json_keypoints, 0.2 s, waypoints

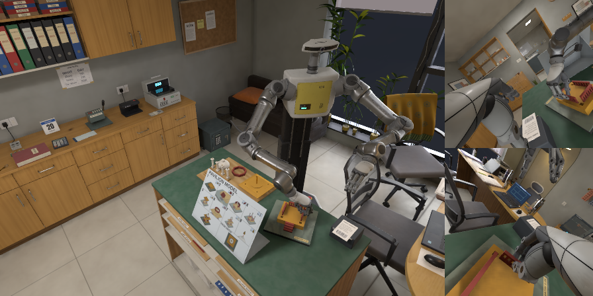R 691 -199 74, 1 6 -100, 44 90 6, 2, tips 18 46 131, 25 65 134, 6 63 133, -11 43 71. L 697 30 232, 28 -31 -91, -62 67 -42, 104, tips 9 10 133, 25 -112 135, 6 -113 135, -11 -113 131. Base. Camera 1665 -641 1183, -83 3 -56, 7 100 -5
{"right": {"points": [689.8, -206.6, 193.9, 686.3, -209.0, 73.4, 696.0, -189.1, 74.8], "thumb": [18.0, 45.6, 131.5], "index": [24.8, 64.6, 133.8], "middle": [6.3, 63.4, 132.8], "ring": [-10.7, 43.1, 71.0]}, "left": {"points": [662.7, 66.4, 340.8, 658.5, 70.7, 205.9, 734.9, -11.7, 257.7], "thumb": [8.8, 10.0, 133.1], "index": [24.9, -112.4, 134.9], "middle": [6.5, -112.6, 135.3], "ring": [-11.4, -113.2, 131.3]}, "base": [0.0, 0.0, 0.000]}

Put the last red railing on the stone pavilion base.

{"right": {"points": [690.0, -206.8, 191.7, 687.0, -208.3, 71.3, 695.8, -190.3, 72.6], "thumb": [22.5, 66.4, 121.3], "index": [23.3, 53.3, 129.6], "middle": [5.8, 53.2, 127.9], "ring": [-10.7, 42.7, 71.4]}, "left": {"points": [662.6, 66.5, 340.8, 658.4, 70.8, 205.9, 734.8, -11.6, 257.7], "thumb": [8.8, 9.9, 133.1], "index": [24.9, -112.5, 134.8], "middle": [6.5, -112.5, 135.3]}, "base": [-0.1, 0.0, 0.000]}
